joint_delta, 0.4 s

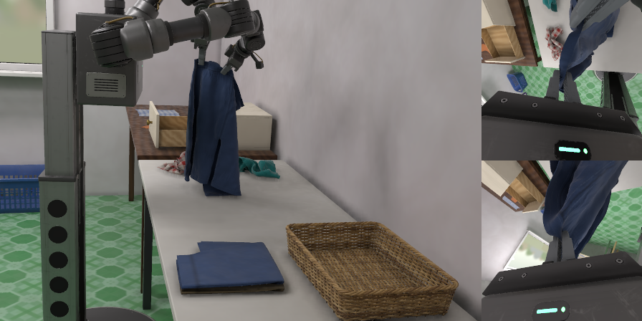R joints 106 -10 -98 71 -33 43 27, 437 253 480, -41 65 -64, -29 -76 -58, 4. L joints 150 19 -121 138 -72 40 -4, 349 270 511, 0 42 -91, -23 -89 -40, 10. Torso joints 851. Base. Camera 246 -1867 666, 12 96 -24, 99 -11 6

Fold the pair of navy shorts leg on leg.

R482455478421538566436500 L497481477500500518558497 B500500500
